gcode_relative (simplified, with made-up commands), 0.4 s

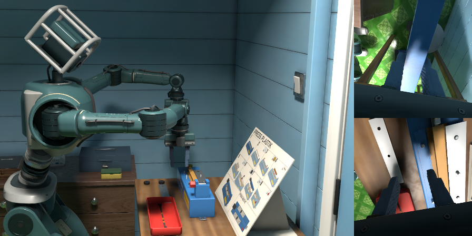R 473 -40 926, 1 -1 -100, 100 -1 1, 44. L 519 406 972, 0 -1 -100, 100 -1 0, 25. Base. Camera 230 -1763 1477, 13 97 -21, 99 -13 2

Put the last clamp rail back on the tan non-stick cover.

T1 G91 G1 X-45.6 Y14.5 Z-48.5 A0.1 B0.2 C0.6 S43.6
T2 G91 G1 X0.0 Y0.0 Z0.0 A0.0 B0.0 C0.0 S0.1
